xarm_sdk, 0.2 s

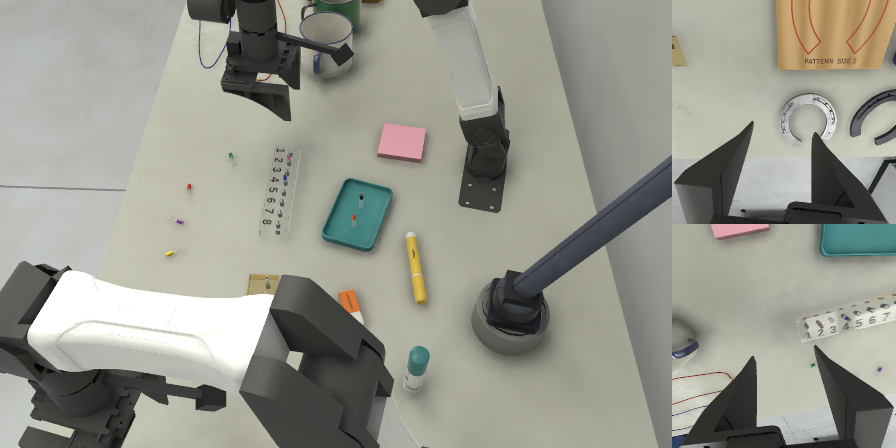R 394 -273 104, 1 0 -100, -9 100 0, 75. L 394 296 113, 2 1 -100, 2 100 1, 75. Camera 133 476 806, 15 -59 -80, -97 -24 0
right.set_servo_cartesian([393.8, -273.4, 103.8, 179.9, 0.6, -174.7])
right.set_gripper_position(846)
left.set_servo_cartesian([393.7, 296.2, 113.4, 179.6, 1.3, 178.9])
left.set_gripper_position(850)

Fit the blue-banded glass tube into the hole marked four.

right.set_servo_cartesian([394.2, -279.0, 104.0, 179.9, 0.7, -175.7])
right.set_gripper_position(840)
left.set_servo_cartesian([393.7, 296.1, 113.4, 179.6, 1.3, 178.9])
